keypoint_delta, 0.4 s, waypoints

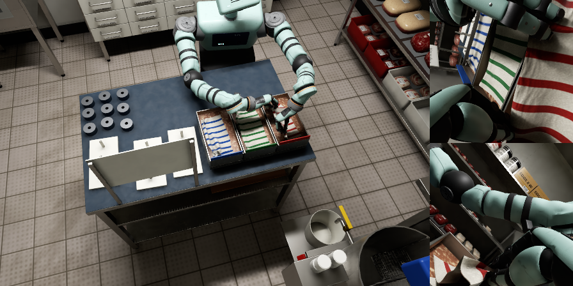R 260 1107 829, 62 77 11, 76 -63 16, 0, tips 11 33 106, 19 42 106, 3 42 105. L 296 1119 709, 23 90 -36, 96 -14 25, 0, tips 11 -36 105, 20 -42 106, 4 -43 106. Base. Camera 2075, 0 87 50, 100 0 0

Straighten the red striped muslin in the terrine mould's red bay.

R545426525413538455421552453t504525490i497485493m501493496 L510445511486497482485493482t504477490i496513494m500508496 B500500500
